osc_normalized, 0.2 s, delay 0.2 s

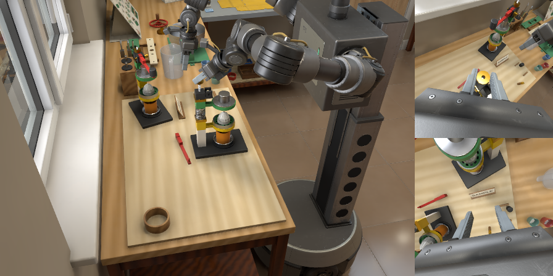R 563 -260 244, 18 0 -98, 0 -100 0, 49. L 536 18 334, 51 -49 -71, -70 -72 0, 29. Base. Camera 701 1213 1046, -12 -76 -63, -99 17 -2

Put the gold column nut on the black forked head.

[0.000, 0.000, 0.000, 0.000, 0.000, 0.000, 0.10, 0.001, -0.001, -0.037, 0.000, 0.000, 0.000, 0.62, 0.000, 0.000, 0.000]
